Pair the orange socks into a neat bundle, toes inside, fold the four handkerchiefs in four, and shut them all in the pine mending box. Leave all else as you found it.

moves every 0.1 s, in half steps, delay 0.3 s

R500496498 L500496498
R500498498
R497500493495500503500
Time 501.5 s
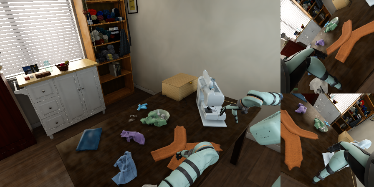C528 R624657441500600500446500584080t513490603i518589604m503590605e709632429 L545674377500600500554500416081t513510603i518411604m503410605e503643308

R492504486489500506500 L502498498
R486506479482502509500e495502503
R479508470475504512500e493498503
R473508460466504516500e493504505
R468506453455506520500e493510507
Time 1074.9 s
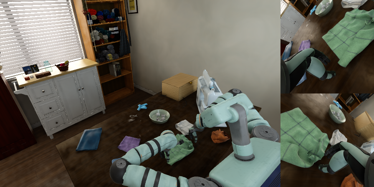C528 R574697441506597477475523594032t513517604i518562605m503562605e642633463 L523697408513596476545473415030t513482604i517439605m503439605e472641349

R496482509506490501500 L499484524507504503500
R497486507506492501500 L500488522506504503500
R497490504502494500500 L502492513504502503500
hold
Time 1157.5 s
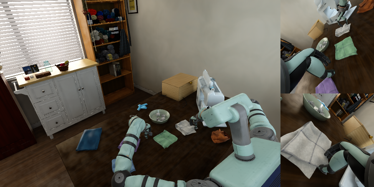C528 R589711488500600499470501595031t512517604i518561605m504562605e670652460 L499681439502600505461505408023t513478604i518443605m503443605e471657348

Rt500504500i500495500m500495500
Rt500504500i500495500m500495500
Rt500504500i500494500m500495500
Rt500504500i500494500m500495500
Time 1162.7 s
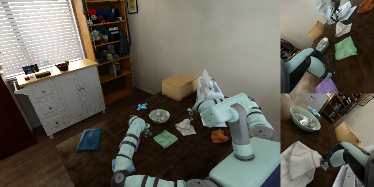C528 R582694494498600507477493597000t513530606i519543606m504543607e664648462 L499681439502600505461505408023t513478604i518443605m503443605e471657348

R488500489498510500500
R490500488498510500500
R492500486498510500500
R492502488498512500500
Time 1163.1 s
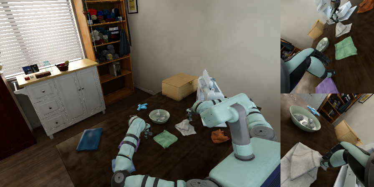C528 R580694492499600506482494598000t513530606i519543606m504543607e660648463 L499681439502600505461505408023t513478604i518443605m503443605e471657348

R494502489498512500500
R496504487498510500500
R501508484498510500500
R503512482496510499500
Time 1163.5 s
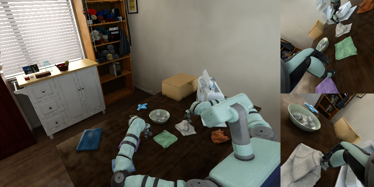C528 R578695490500600504490496599000t513530606i519543606m504543607e656648464 L499681439502600505461505408023t513478604i518443605m503443605e471657348

R506518479494510501500
R511522476494510501500
R513522476494508499500
R514520480496506499500
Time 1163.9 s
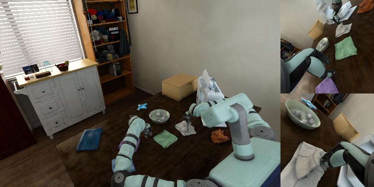C528 R577698487500600502498498600000t512530606i519542606m504543607e653648465 L499681439502600505461505408023t513478604i518443605m503443605e471657348

R513518486
R512518488498502500500
R510516490496502499500
R510514492
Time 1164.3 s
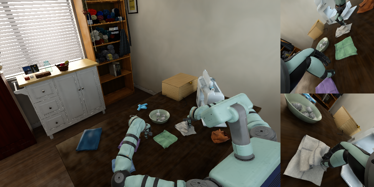C528 R580703482500600498505502600000t512530606i519542606m504543607e653650465 L499681439502600505461505408023t513478604i518443605m503443605e471657348

R507508495
R503500496
hold
hold
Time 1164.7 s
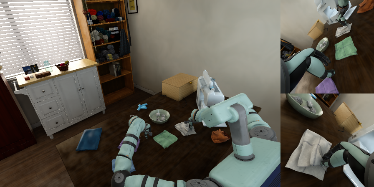C528 R582707480500600496506504600000t512530606i519542606m504543607e655651465 L499681439502600505461505408023t513478604i518443605m503443605e471657348

R507498497
R511498494
R512498492
R512498492
R509498496
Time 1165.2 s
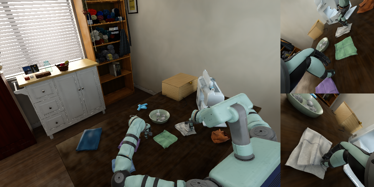C528 R583708480500600496506504600000t512530606i519542606m504543607e655651464 L499681439502600505461505408023t513478604i518443605m503443605e471657348

hold
hold
hold
hold
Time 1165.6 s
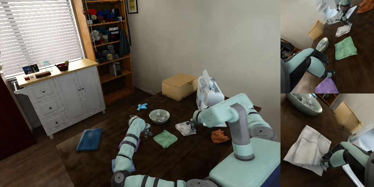C528 R585708479500600496506504600000t512530606i519542606m504543607e657651464 L499681439502600505461505408023t513478604i518443605m503443605e471657348

Rt501514495i498494497m500495497
R503496496t501504498i499503500m499504499
R503496494t501493499i500514501m500515500
R503496494t501490499i500516501m500513500
R503496496t500489499i500514499m500512499
R505496497t500494500
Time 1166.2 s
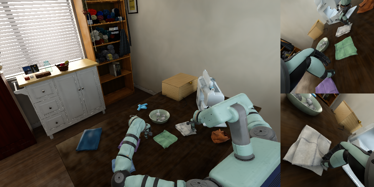C528 R585708479500600496506504600001t512530605i517543606m503545606e658651464 L499681439502600505461505408023t513478604i518443605m503443605e471657348

R505494497i500503499m500503499
R503494496
hold
hold
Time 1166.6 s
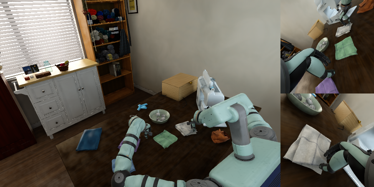C528 R586708478500600496506504600025t513520604i518558605m503559605e658651464 L499681439502600505461505408023t513478604i518443605m503443605e471657348

R503480496500498500500
R505464493500494500500
R508460491500490500500
R510462492500488500500
R510466490498486500500
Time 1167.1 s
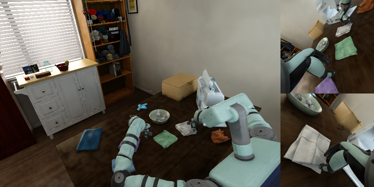C528 R586706478500600496505504600026t513520605i518559605m503559605e659650464 L499681439502600505461505408023t513478604i518443605m503443605e471657348

R512470490496484499500
R512472490494482499500
R514474489494482499500
R517476487496482499500
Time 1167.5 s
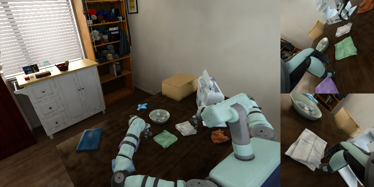C528 R588699476501600496496504600026t513520605i518559605m503559605e663646462 L499681439502600505461505408023t513478604i518443605m503443605e471657348

R519478485494482499500
R519482485494484499500
R517484485496484499500
R517488487496484499500
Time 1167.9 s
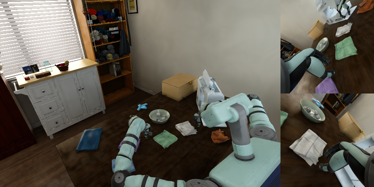C528 R591693474502600493482508598026t513520605i518559605m503559605e669643460 L499681439502600505461505408023t513478604i518443605m503443605e471657348

R519490487496486499500
R519492487496486499500
R514494489496488499500
R509496494
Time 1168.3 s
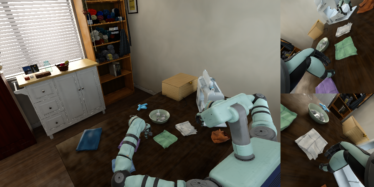C528 R595691471504599490470511595026t513520605i518559605m503559605e676640456 L499681439502600505461505408023t513478604i518443605m503443605e471657348

hold
hold
R500496498
B499500500
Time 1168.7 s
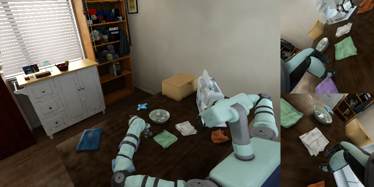C528 R598690469505599488462513592026t513520605i518559605m503559605e680639454 L499681439502600505461505408023t513478604i518443605m503443605e471657348

B492496500
B479490500
B466484500
B457479500
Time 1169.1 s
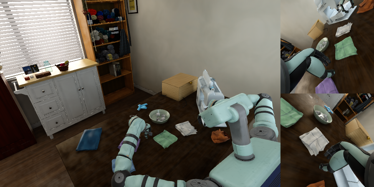C528 R598690469506599487462514592026t513520605i518559605m503559605e680639454 L499681439502600505461505408023t513478604i518443605m503443605e471657348

B453478500
B456479500
B465483500
R493502503 B478490500
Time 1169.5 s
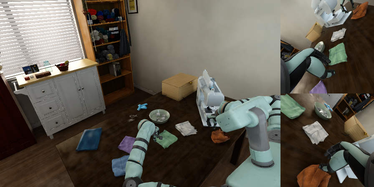C528 R614689459505599488462513592026t513520605i518559605m503559605e693639445 L515680429502600505461506408023t513478604i518443605m503443605e483657339

hold
hold
hold
hold
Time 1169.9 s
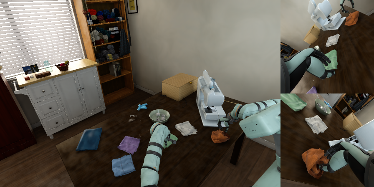C528 R626690451505599488462513592026t513520605i518559605m503559605e707639437 L527680422501600505461505408023t513478604i518443605m503443605e498657331

hold
hold
hold
hold
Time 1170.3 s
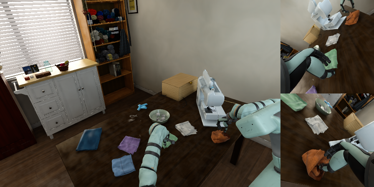C528 R625690452506599487462514592026t513520605i518559605m503559605e707639437 L526681422502600505461505408023t513478604i518443605m503443605e498657331

hold
hold
R503496496502494502500t500497500i500504500m500503500
R502496498504490503500t500491500i500509500m500509500
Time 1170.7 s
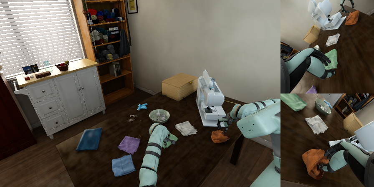C528 R625690452506599487462514592026t513520605i518559605m503559605e707639437 L526681422502600505461505408023t513478604i518443605m503443605e498657331

R502498498504488503500t500488500i500511500m500511500
R502498498504486503500t500491500
R504496499503486505500
R505496497503484505500
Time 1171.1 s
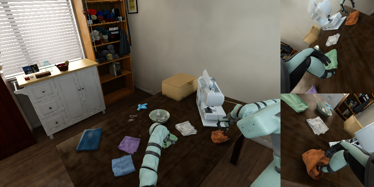C528 R626690452505599489458512590037t513515605i518564605m503564605e709639436 L526681422502600505461505408023t513478604i518443605m503443605e498657331

R505498497505484505500
R504498499505484505500
R502498498505482505500
R502498498503482505500
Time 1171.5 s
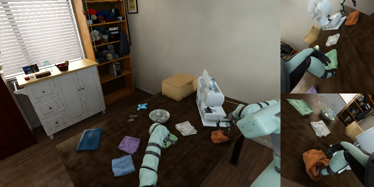C528 R626690451503600493447508584049t513508605i518570605m503570605e712638433 L526681422502600505461505408023t513478604i518443605m503443605e498657331

R504498499503482505500
R504498499505480505500
R505498497505480505500
R505500497505480505500
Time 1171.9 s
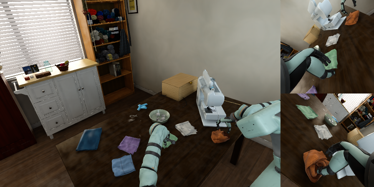C528 R627690452500600496436503577049t513508605i518570605m503570605e716637430 L526681422502600505461505408023t513478604i518443605m503443605e498657331

R504500499505480507500
R502500498505480507500
R504500501505480505500
R504500501505480505500
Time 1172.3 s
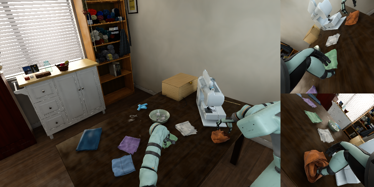C528 R627691452497600500424497565049t513508605i518570605m503570605e719635426 L526681422502600505461505408023t513478604i518443605m503443605e498657331

R504500499505480505500
R502500498505478505500
R502502498505478507500
R504502499505480507500
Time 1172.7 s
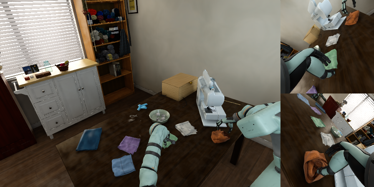C528 R628691452492600503415492553049t513508605i518570605m503570605e722633423 L526681422502600505461505408023t513478604i518443605m503443605e498657331

R504502499505482507500
R504502499503482507500
R502504498502482509500
R502506500502482509500
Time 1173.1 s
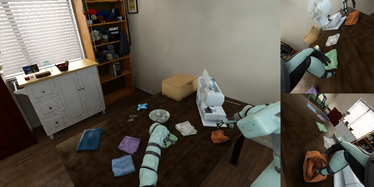C528 R628692452487599505409486538049t513508605i518570605m503570605e723632421 L526681422502600505461505408023t513478604i518443605m503443605e498657331

R504508503501482506500
R502510500503482507500
R500512500503484507500
R500512502503486507500
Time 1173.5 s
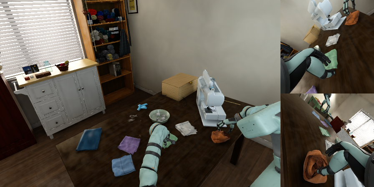C528 R628694453480598505405480525049t513508605i518570605m503570605e724632420 L526681422502600505461505408023t513478604i518443605m503443605e498657331

R500518500501490504500
R498526500
R494534499
R492536498
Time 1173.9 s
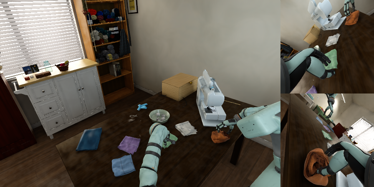C528 R628697453475597504404475514049t513508605i518570605m503570605e724633421 L526681422502600505461505408023t513478604i518443605m503443605e498657331

R496522497
R500504498
hold
hold
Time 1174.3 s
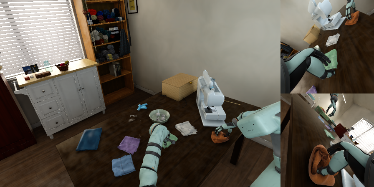C528 R627705453475597503404474513049t513508605i518570605m503570605e722637425 L526681422502600505461505408023t513479604i518443605m503443605e498657331

L500498498
Ri500501500
R500498500t500499499
hold
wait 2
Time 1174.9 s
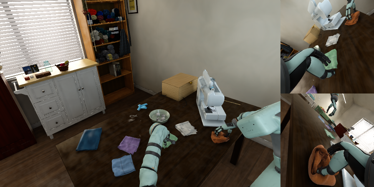C528 R627706453475597503404475513049t513508605i518570605m503570605e722638425 L526681422502600505461505408023t513478604i518443605m503443605e498657331

hold
hold
Rt500500501
Ri500500501
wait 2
Rt500501500
Rt500506499i500498499m500498500
Rt501510499i500495499m500497500
Rt501511499i500494499m500496500
Ri500494500m500495500
Rt500505500i500495500m500495500
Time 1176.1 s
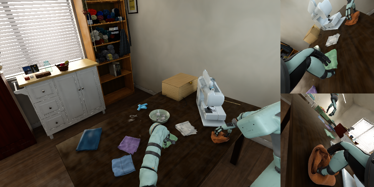C528 R627706454475597503404475513046t513511604i518570606m503570605e722638425 L526681422502600505461505408023t513478604i518443605m503443605e498657331

Rm500496500
Rt499501500m500497500
Ri500498500m500497500
Rt500499500
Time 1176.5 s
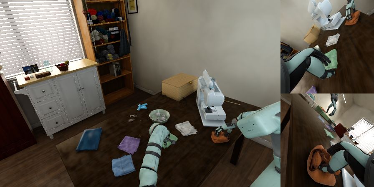C528 R627706454475597503404475513031t514520604i518563605m503564605e722638425 L526681422502600505461505408023t513478604i518443605m503443605e498657331

Rt500499500i500499500
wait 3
R502498498
R500500498
Rt500499500
R500500500
R500500500
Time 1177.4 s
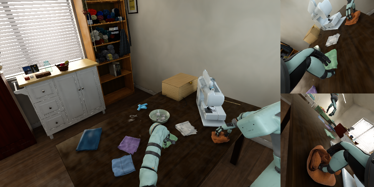C528 R627706454475597503404474513030t513519604i518562605m503561605e722638425 L526681422502600505461505408023t513478604i518443605m503443605e498657331

R500500498
R500500498
hold
hold
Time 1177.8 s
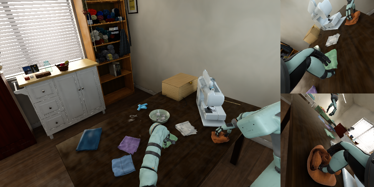C528 R627706454475597503404474513031t513518604i518562605m503561605e721638426 L526681422502600505461505408023t513478604i518443605m503443605e498657331

hold
R500498498
R500500498
hold
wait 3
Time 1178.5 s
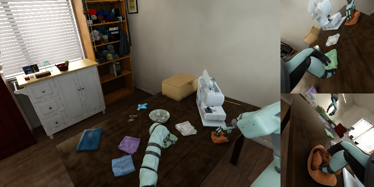C528 R627707454475597503404475513031t513518604i518562605m503561605e721639426 L526681422502600505461505408023t513478604i518443605m503443605e498657331

R500500498
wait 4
Rt500503500i500499500m500499500
R498498500t500508499i500495499m500497499
R494498499t501514497i500492498m500495499
R494498499t501515497i500491498m500495499
